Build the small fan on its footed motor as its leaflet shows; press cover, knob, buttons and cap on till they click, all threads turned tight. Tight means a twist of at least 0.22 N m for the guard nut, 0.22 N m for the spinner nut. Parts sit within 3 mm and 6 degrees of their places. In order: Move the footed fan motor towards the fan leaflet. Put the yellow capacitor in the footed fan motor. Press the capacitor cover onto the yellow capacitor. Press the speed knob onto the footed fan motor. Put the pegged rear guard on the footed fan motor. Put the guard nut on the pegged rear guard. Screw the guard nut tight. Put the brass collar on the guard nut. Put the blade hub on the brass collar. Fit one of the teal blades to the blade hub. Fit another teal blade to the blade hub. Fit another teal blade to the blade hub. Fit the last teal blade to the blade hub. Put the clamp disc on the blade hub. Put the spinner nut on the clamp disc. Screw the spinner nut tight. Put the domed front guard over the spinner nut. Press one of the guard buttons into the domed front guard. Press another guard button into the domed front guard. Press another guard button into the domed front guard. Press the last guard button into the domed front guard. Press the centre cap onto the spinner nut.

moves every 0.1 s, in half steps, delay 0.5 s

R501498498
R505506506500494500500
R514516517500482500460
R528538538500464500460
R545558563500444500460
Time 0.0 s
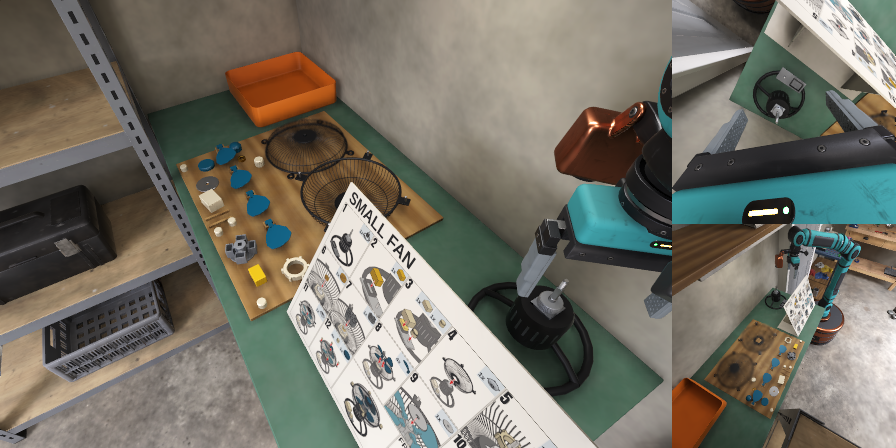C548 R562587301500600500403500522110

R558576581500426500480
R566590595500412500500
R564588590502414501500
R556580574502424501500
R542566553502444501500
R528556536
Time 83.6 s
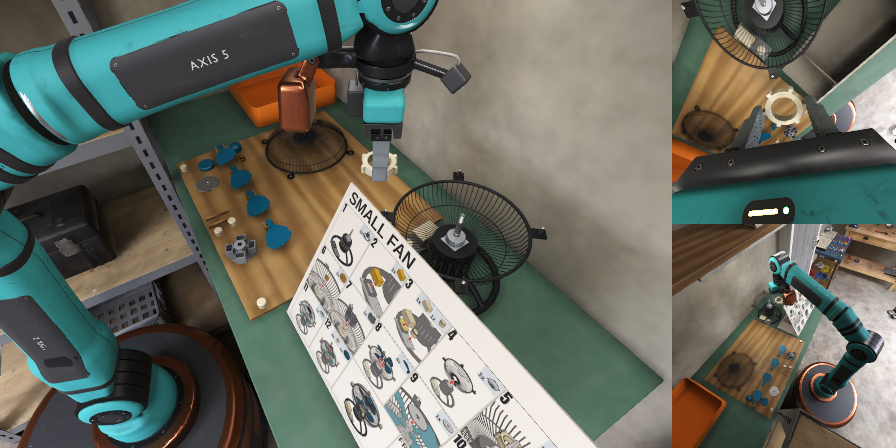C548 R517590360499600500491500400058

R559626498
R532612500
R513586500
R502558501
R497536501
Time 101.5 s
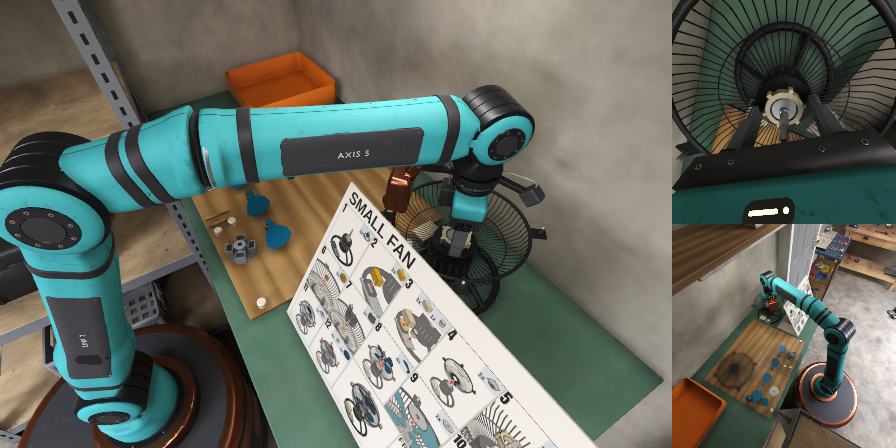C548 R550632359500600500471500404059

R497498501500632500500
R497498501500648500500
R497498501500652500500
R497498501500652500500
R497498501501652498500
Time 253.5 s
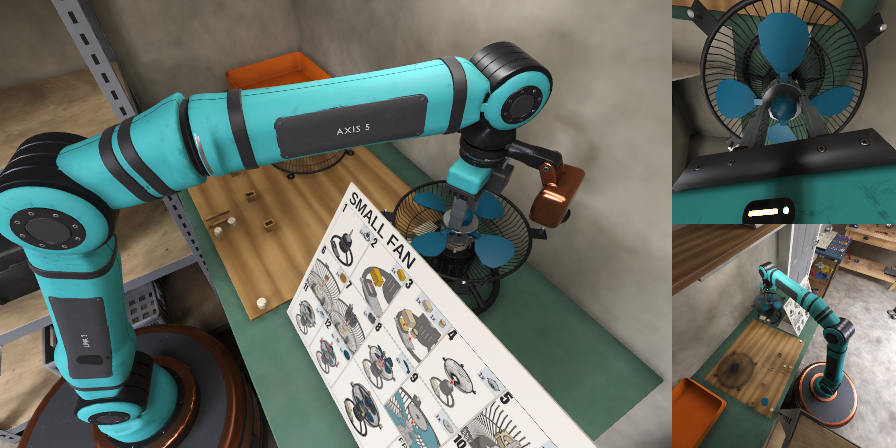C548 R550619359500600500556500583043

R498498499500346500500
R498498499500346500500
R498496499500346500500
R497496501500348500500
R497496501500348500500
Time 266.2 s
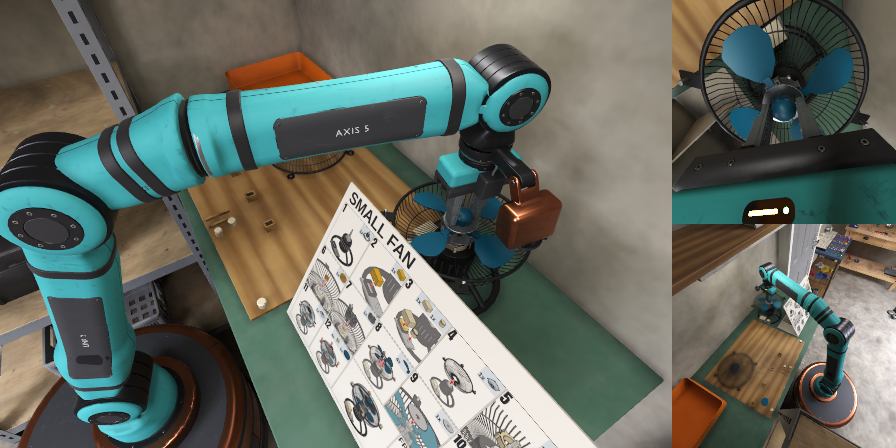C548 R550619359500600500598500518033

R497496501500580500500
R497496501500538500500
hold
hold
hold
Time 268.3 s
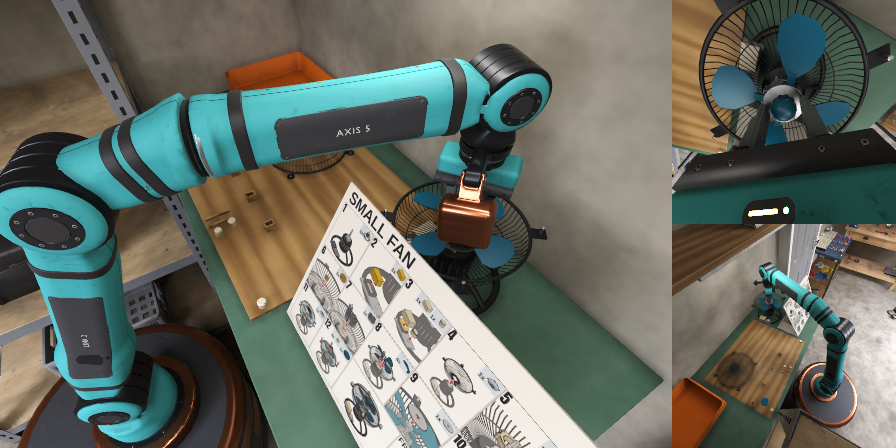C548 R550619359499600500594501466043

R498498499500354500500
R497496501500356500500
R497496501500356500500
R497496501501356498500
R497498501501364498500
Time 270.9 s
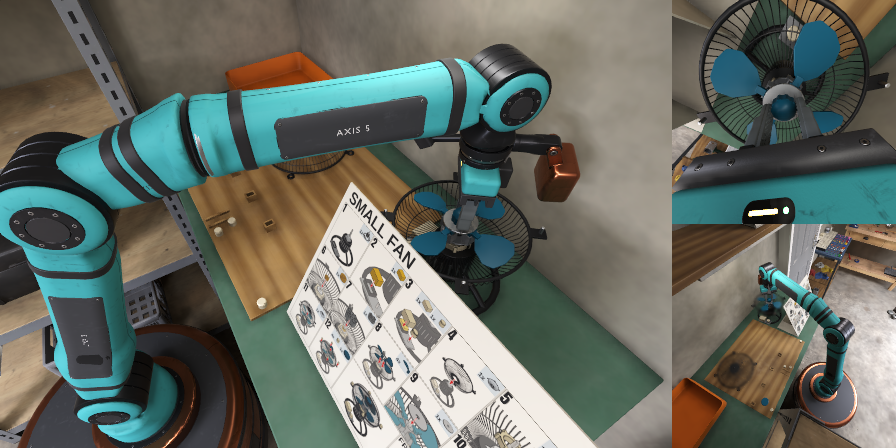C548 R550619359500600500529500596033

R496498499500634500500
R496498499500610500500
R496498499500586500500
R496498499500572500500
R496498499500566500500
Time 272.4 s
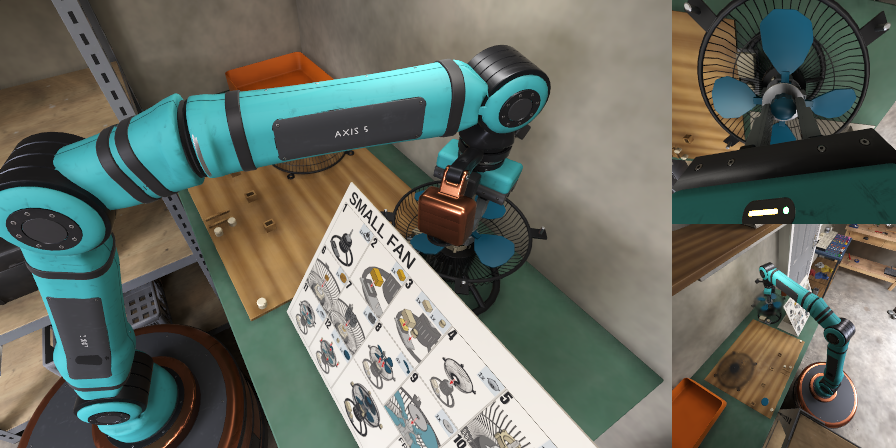C548 R550619359500600500578500437032

hold
hold
hold
hold
hold
R497496501500500500511
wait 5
R497478501500502500500
R497460503
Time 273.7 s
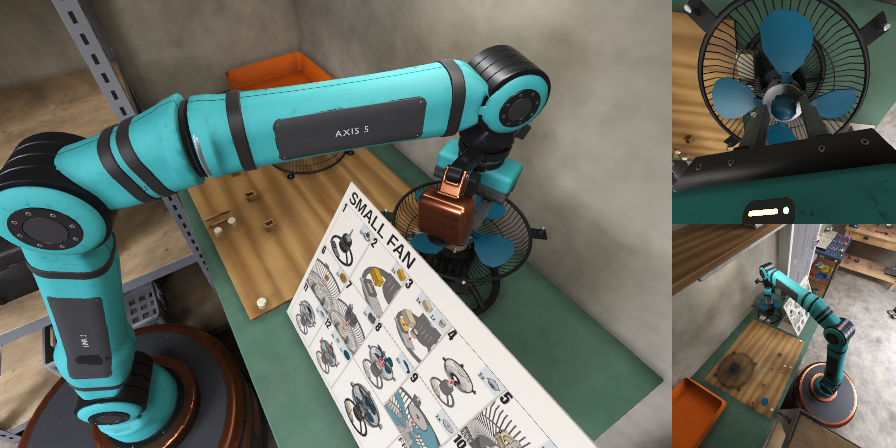C548 R550619359500600500578500437043

R489442513500496500500
R476442528500486500481
R457460558501470498500
R435486584501456498500
R419508611500442500500
R407520628500434500500
R401524634500428500500
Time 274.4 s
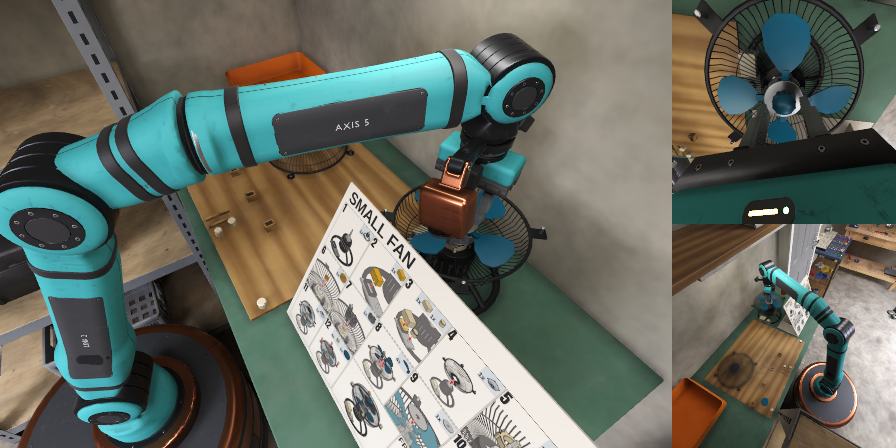C548 R550615359499600500577501436043

R398526637500428500500
R398526637500426500500
R397528639500426500500
R397528639502426501500
R398528637502428501500
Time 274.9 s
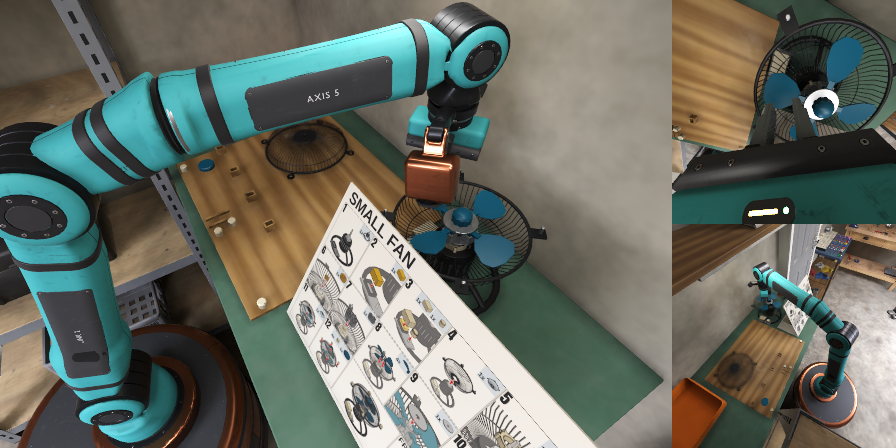C548 R539612375500600500592500461024

R398528637502428501500
R399528638502428501500
R399526638502426501500
R399528638502426501500
R399526638502426501500
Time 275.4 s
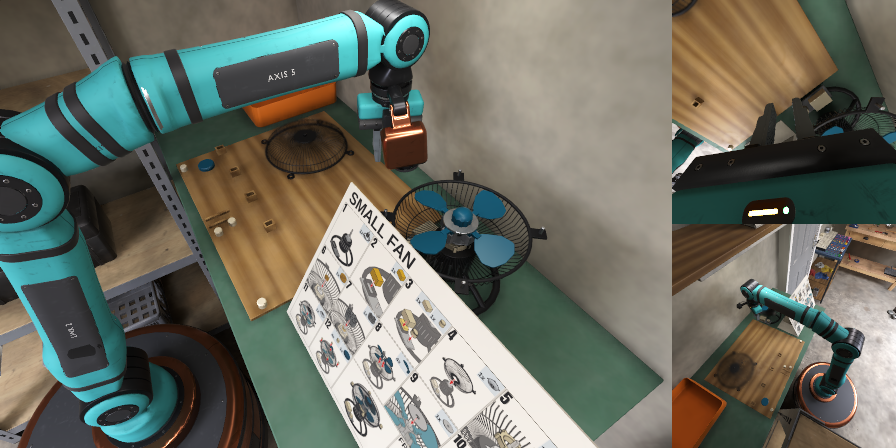C548 R519618402500600499599500510024

R398528637502428501500
R398528637502428501500
R398528636502428501500
R404532629502428501500
R414538618502432501500
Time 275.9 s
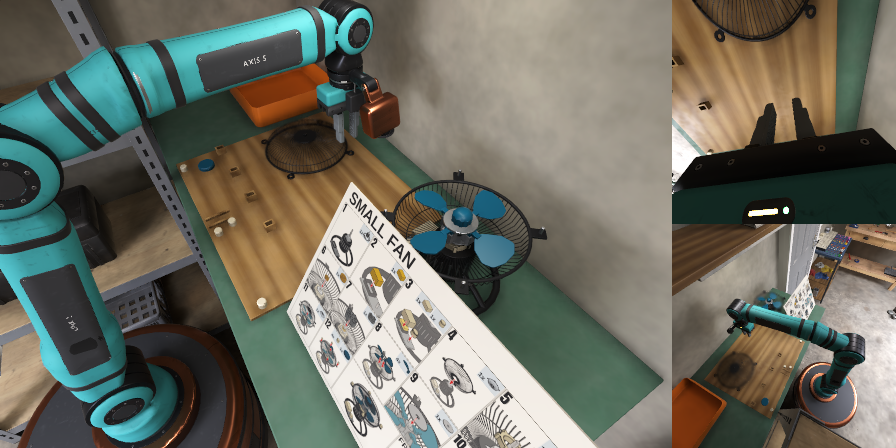C548 R500624429500600499583500556024

R436542589502450501500
R458540558
R479530527502488501500
hold
hold
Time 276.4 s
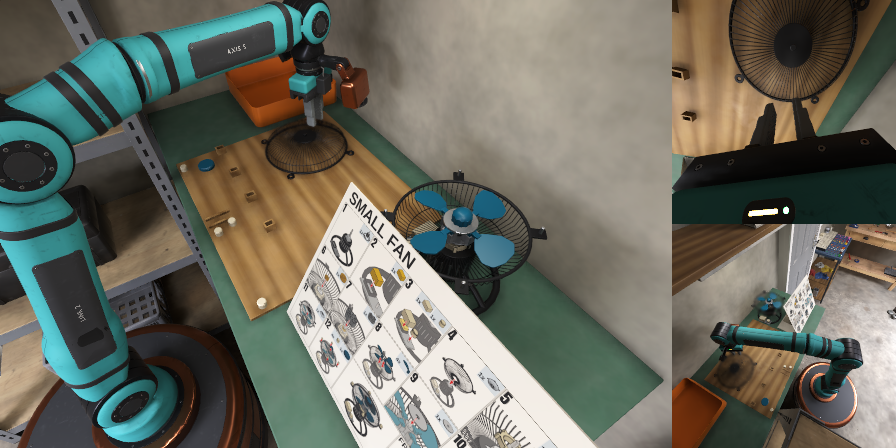C548 R481630456500600500546500589024

hold
hold
hold
hold
R501496496
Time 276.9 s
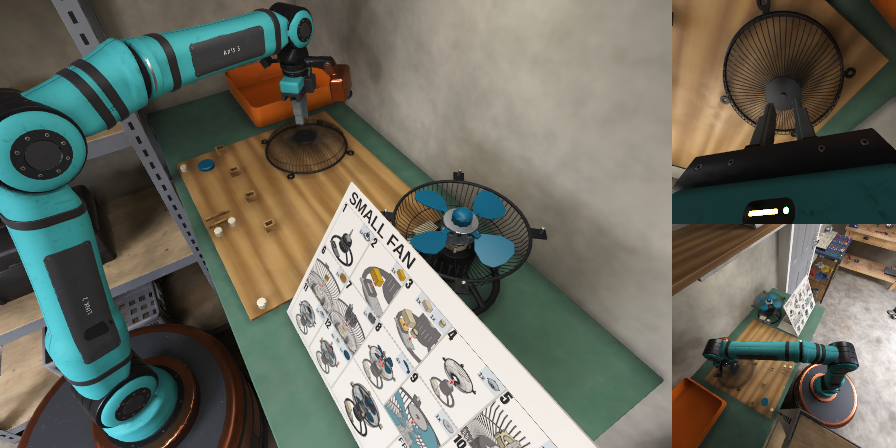C548 R472637468500600500525500597024

R504496495
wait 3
R499498497
hold
R499502497
R499512496
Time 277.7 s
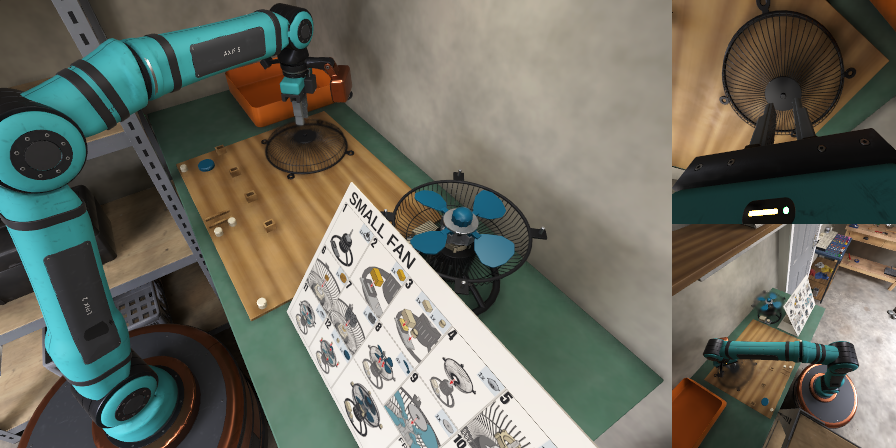C548 R473637468500600500525500597024

R499528496500502500500
R501544496
R501552496
R501550496
R499536496
R499522496
R499508497
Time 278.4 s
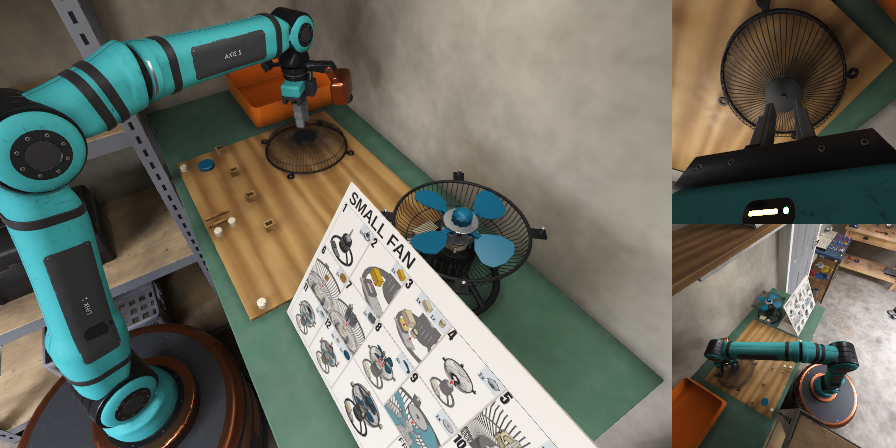C548 R473640468500600500525500597024

hold
hold
R499496497500500500476
hold
hold
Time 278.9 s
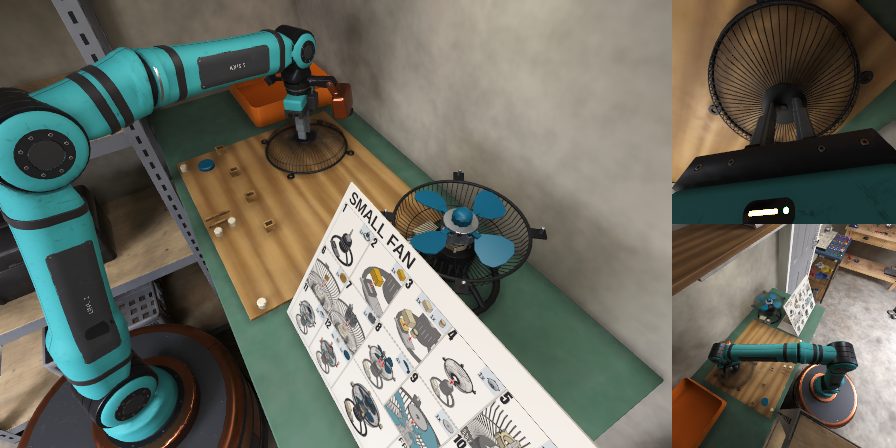C548 R473648468500600500526500597024

hold
hold
hold
R501480496
R502460492
R516436476
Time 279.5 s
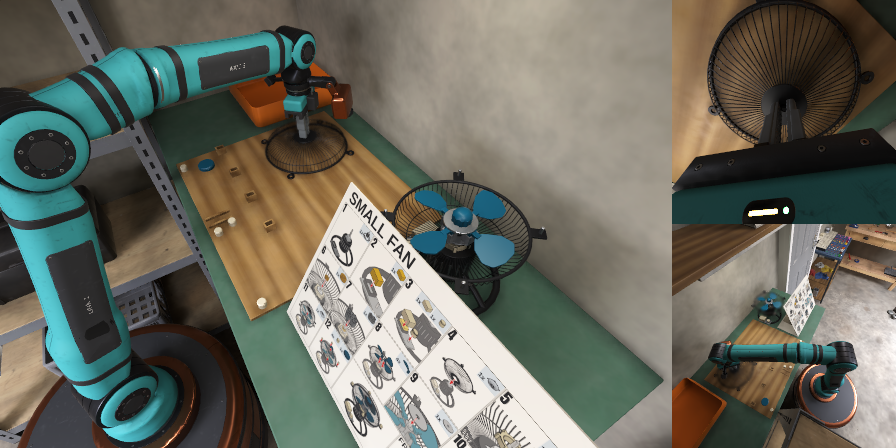C548 R473648468500600500526500597009

R529420455
R551412426500498500500
R566412405
R577414390
R581414383500498500500
R582414381
R584416380
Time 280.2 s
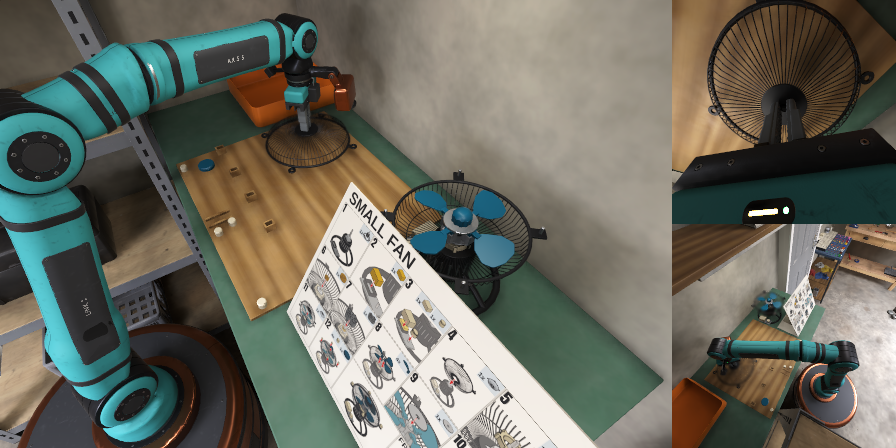C548 R475640464500600500526500597009

R584416380499498497500
R582416379
R582418379499498497500
R583422377500498500500
R586430376
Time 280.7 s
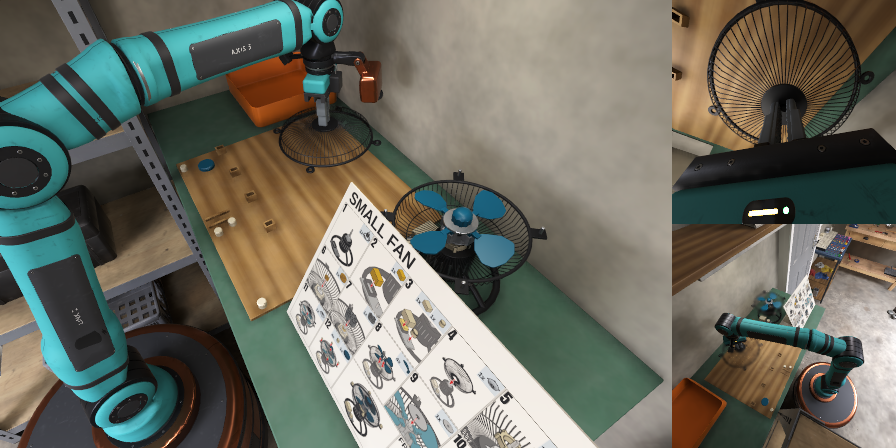C548 R490623443499600501524500597009

R589438373500498500500
R592448370498498499500
R592460368
R595472366498498499500
R595484366
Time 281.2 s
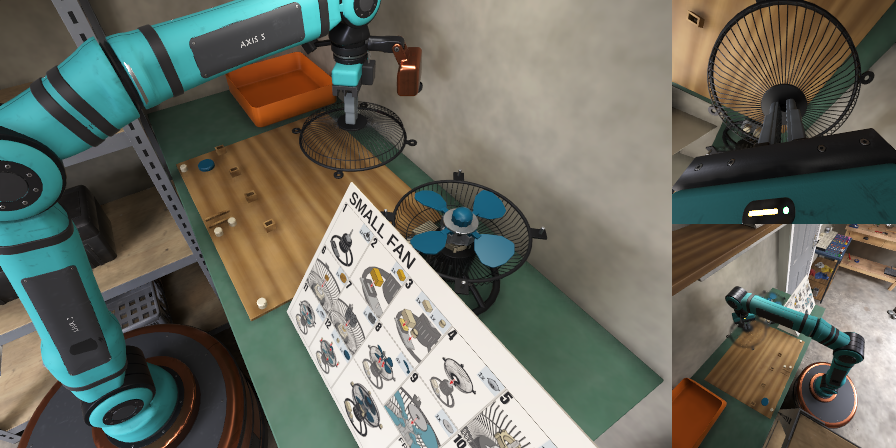C548 R507608420500600501523499597009

R596490365498496499500
R596496365
R595498366
R590500369
R581506385500498500500
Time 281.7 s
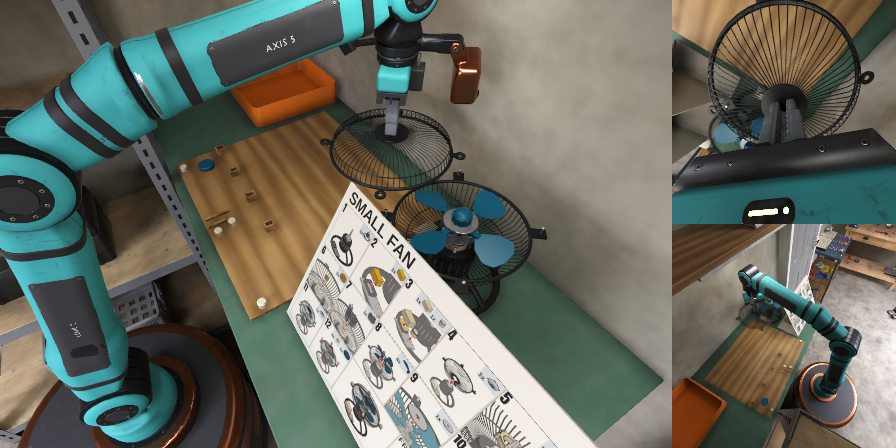C548 R525600395499600500522500598009

R566512405
R543522438
R523528467
R506528487
R501524498
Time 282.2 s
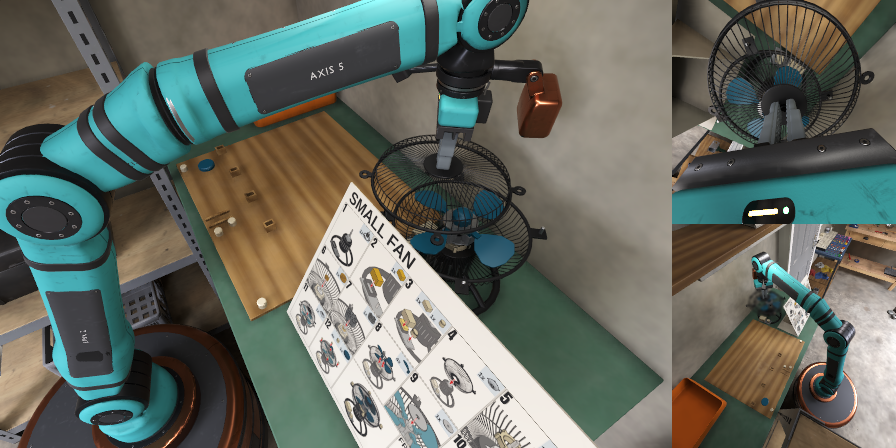C548 R543599369499600500520500598009

R498514499
hold
hold
hold
hold
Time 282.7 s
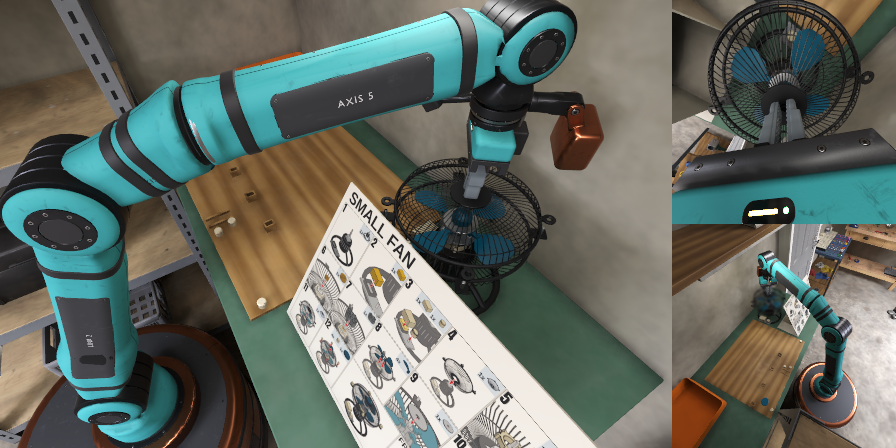C548 R550604359499600500520500598009

hold
R495496503
R494496505
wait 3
R496496501
hold
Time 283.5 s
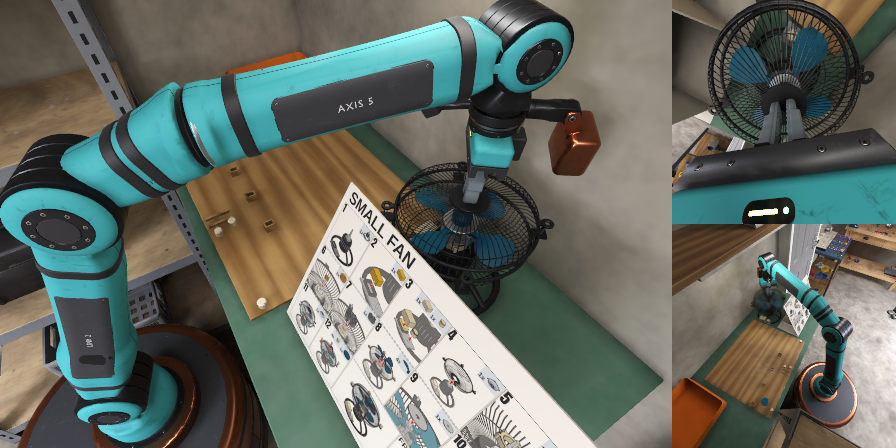C548 R550606359499600500520500598009

R494498500499500497500
R494502500
R494508500
R496510501
R497512501
R497512501
R497512501
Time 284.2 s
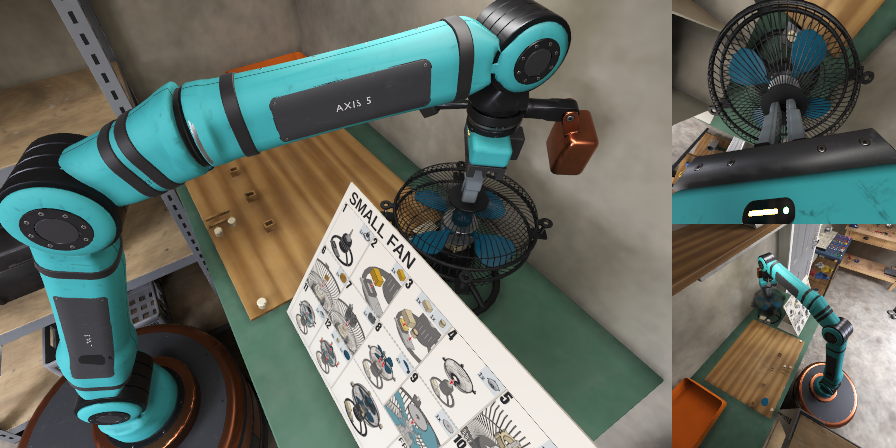C548 R550606359500600500520500598009

R497512501
R496514501
R496496501
hold
hold
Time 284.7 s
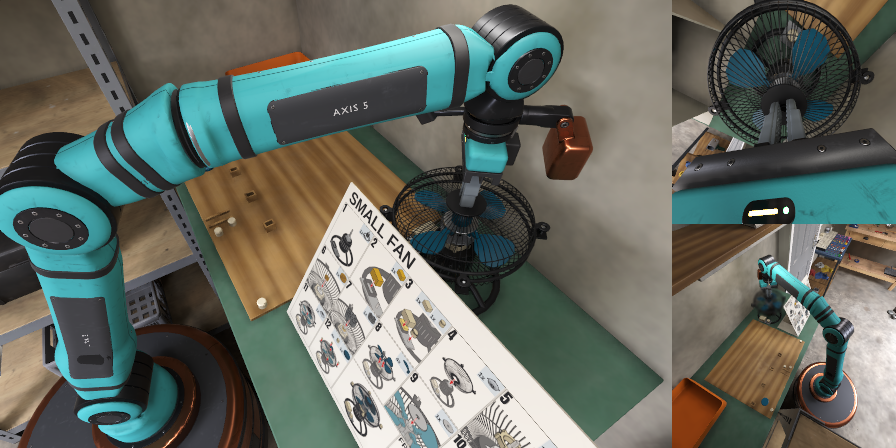C548 R550609359500600500520500598009

hold
hold
hold
R498494499
R498492499
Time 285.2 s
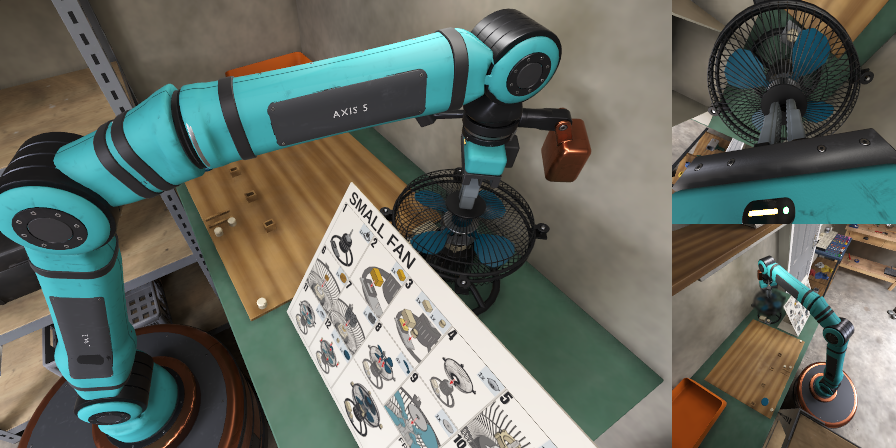C548 R550609359500600500520500598009

R498490499
R498490499501498503500
hold
R498496499
R497500501502500501500
R496502501
R496502501
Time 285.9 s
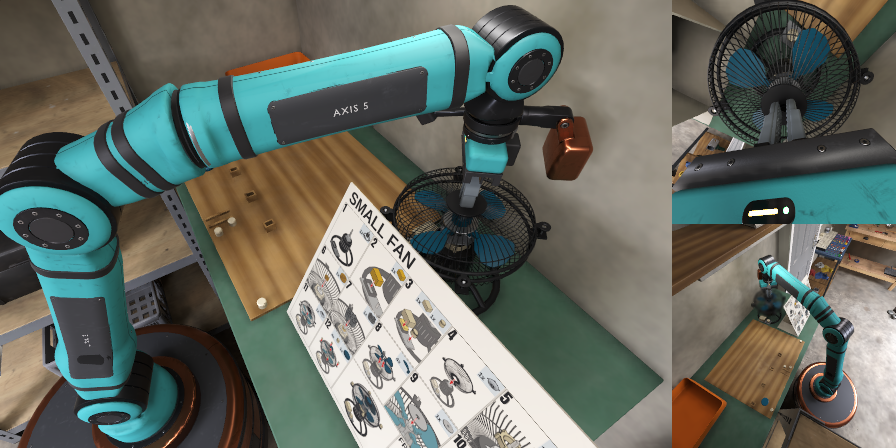C548 R550609359500600500520500598009

R498504499
R498506499
R498510499
R496512499
R496508501
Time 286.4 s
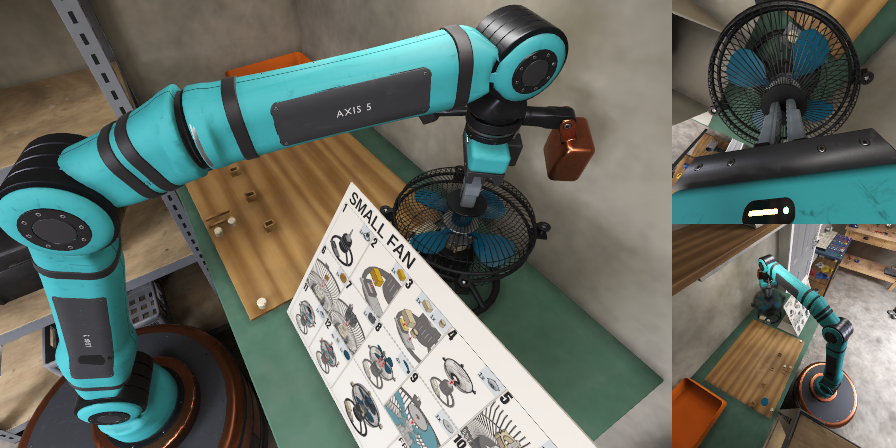C548 R550609359499600501519499598009

R496506501
hold
hold
hold
R497498501500500500510
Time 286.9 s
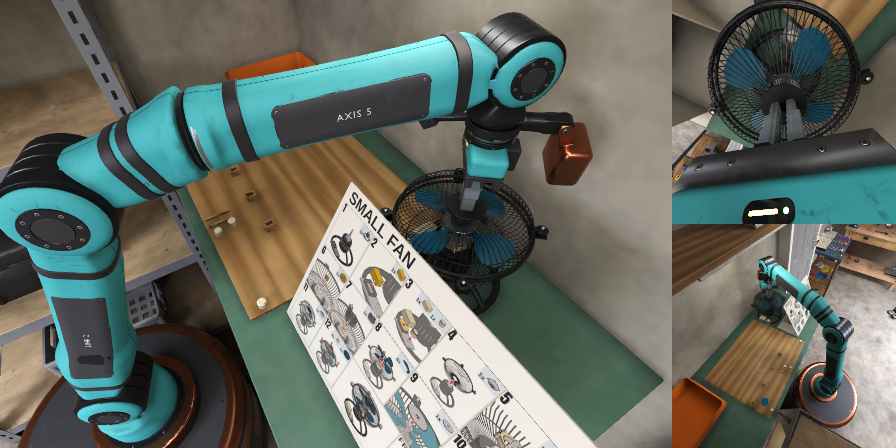C548 R550611359499600501519499598009

hold
hold
hold
hold
hold
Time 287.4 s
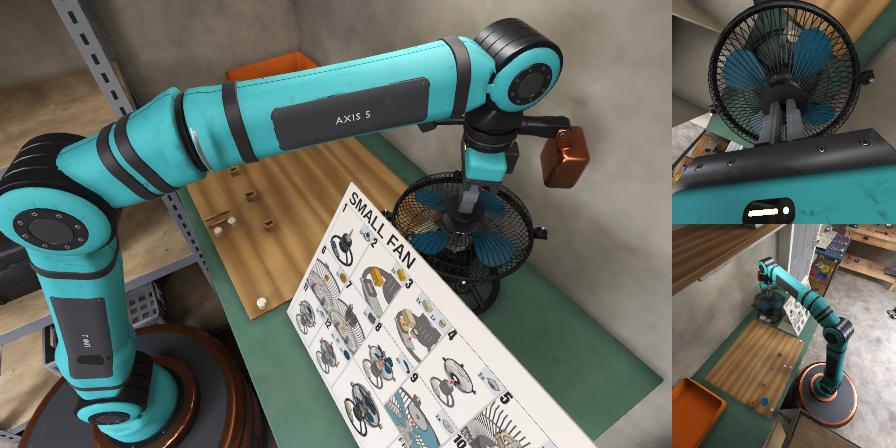C548 R550612359499600501519499598009

R494480500
R489462503500498500500
R465448510500482500500
R437444520500462500513
R400448531500438500500
R372454541501420498500
R353460546501408498500
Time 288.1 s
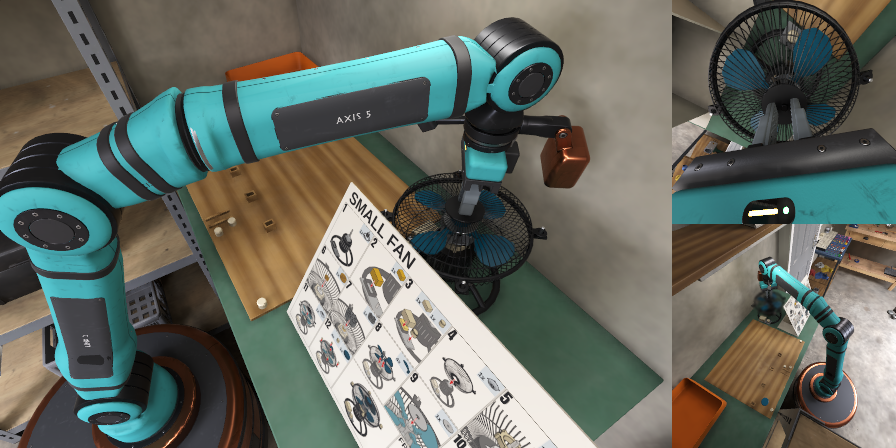C548 R550611359499600501519499598019

R346464548501404498500
R348468544500400500500
R354474537500400500500
R376484528500412500500
R396496515500426500500
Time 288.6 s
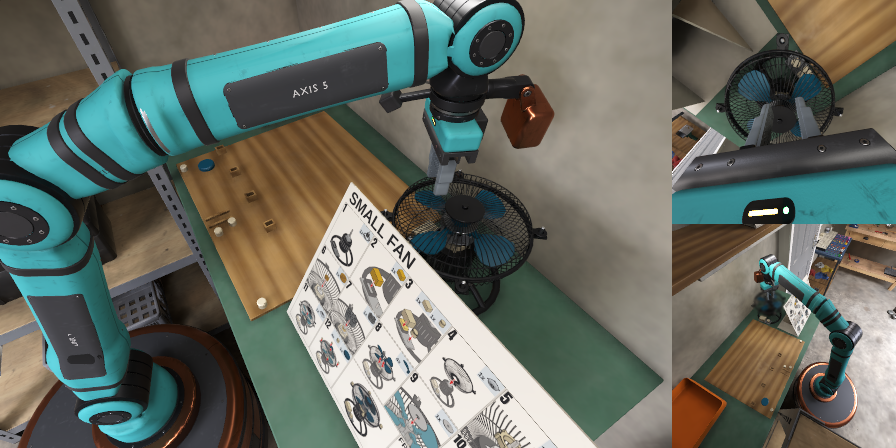C548 R535602364499600501486499599032

R409512503500436500500
R410530486500438500500
R406554466502434501500
R406576447502434501500
R405596434500446500500
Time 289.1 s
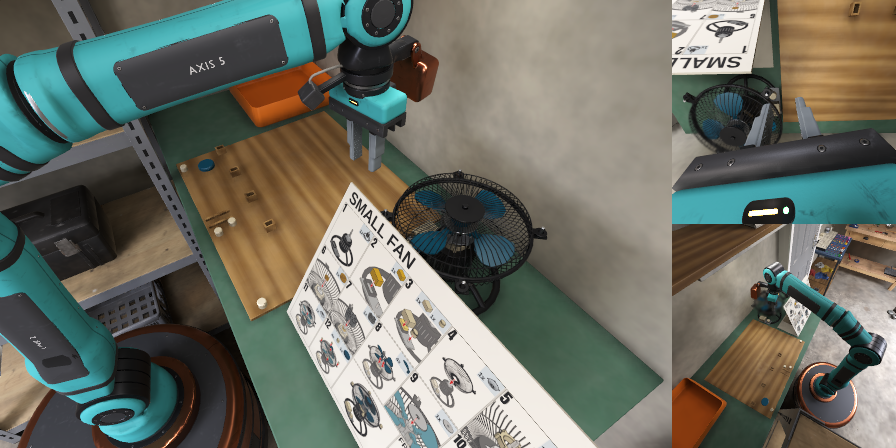C548 R507597371500600500429500570032

R406604426500464500500
R403608423
R403608423
R403610423
R405610424
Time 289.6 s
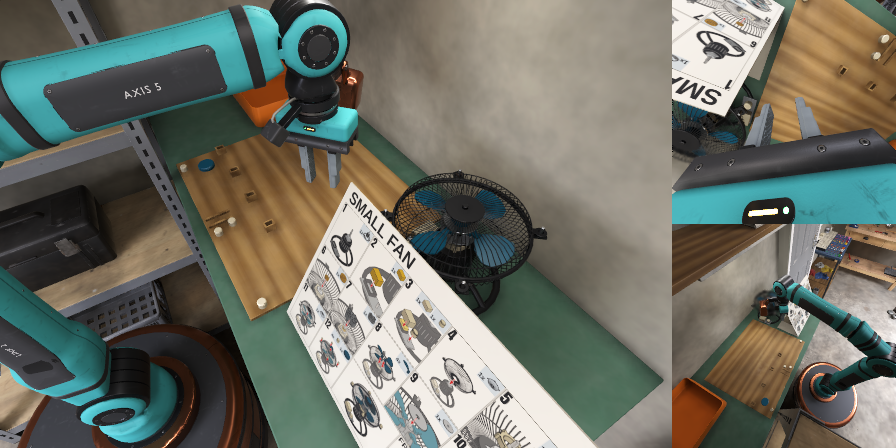C548 R490606367500600500406500533032

R413608430
R423602440
R444588457
R463568471
R481542486
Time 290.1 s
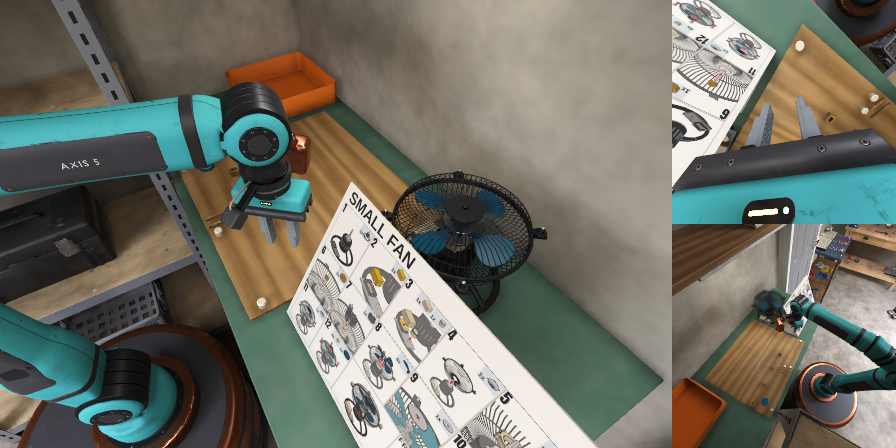C548 R472627352500600500402500522032

hold
hold
hold
hold
hold
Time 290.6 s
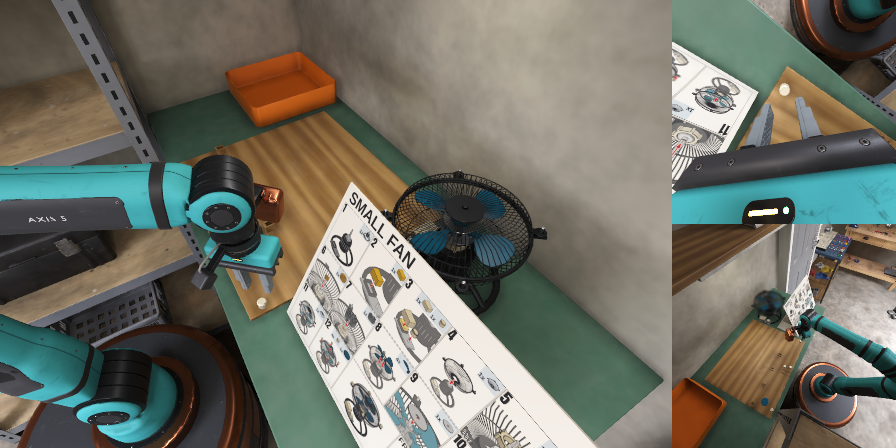C548 R459645343500600500403500522032

hold
R501498498
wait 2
R499512497
R499526496
R499544496
R499552496
R499552497
R498544499
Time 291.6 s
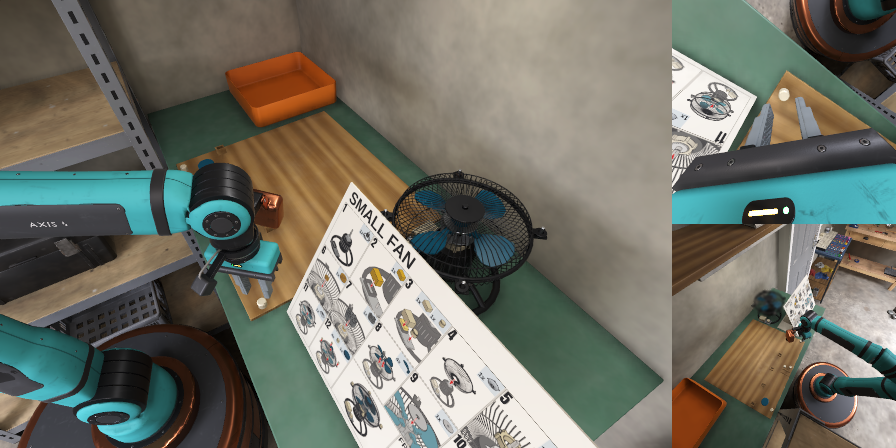C548 R459647342500600500403500522032

R498528499
hold
hold
hold
R498498499500500500468
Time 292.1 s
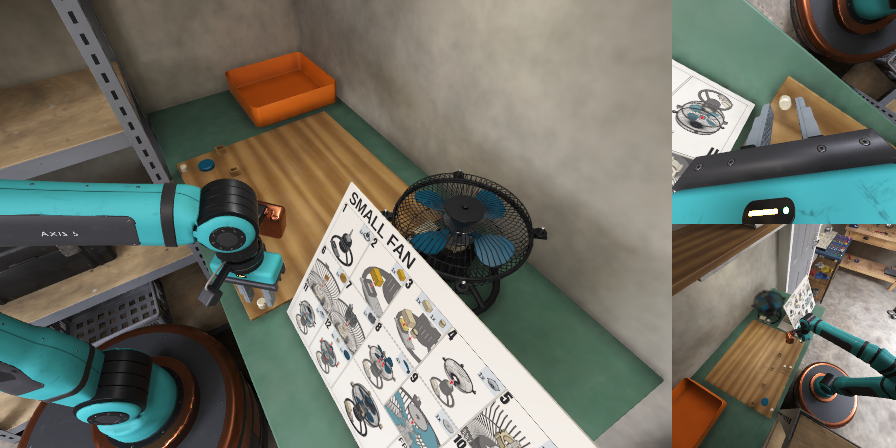C548 R459655341500600500403500522032

hold
hold
hold
hold
hold
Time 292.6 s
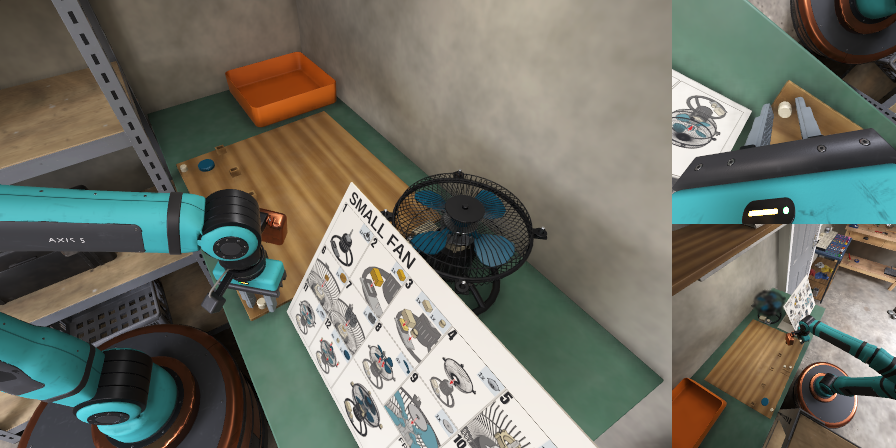C548 R459659341500600500403500522032

R500480500
R503458499
R509424499
R516394495
R531370495
R540354492
R547348490
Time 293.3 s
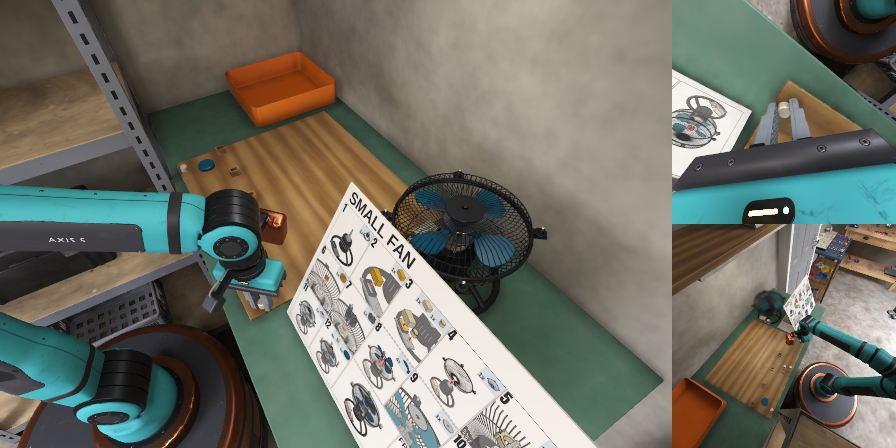C548 R459658341500600500403500522017

R550344489
R552344489500498500500
R554344490
R562348488
R574356486
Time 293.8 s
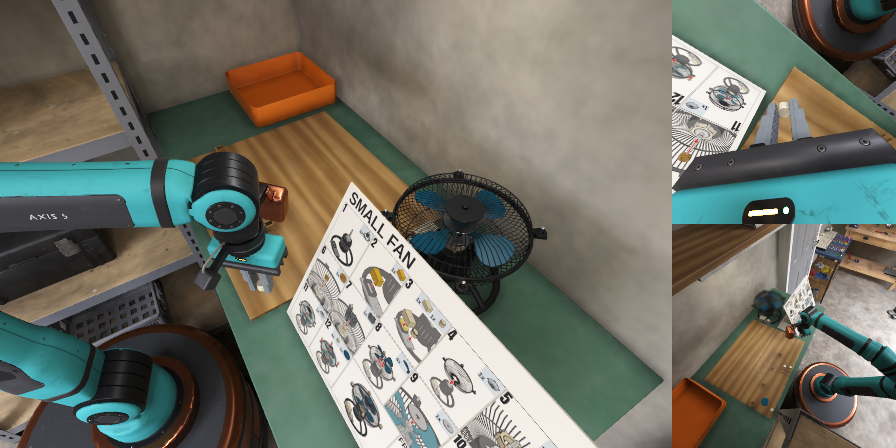C548 R463639341500600500403500522017

R596374482
R615394480
R636424476
R649450474
R656474470498498499500
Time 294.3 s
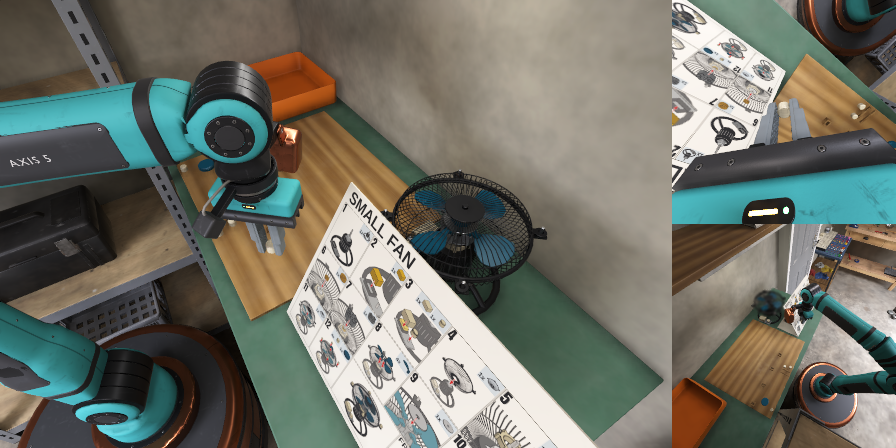C548 R474609339500600501402500521017

R660490471
R661498469
R660504471
R658516472
R649532474
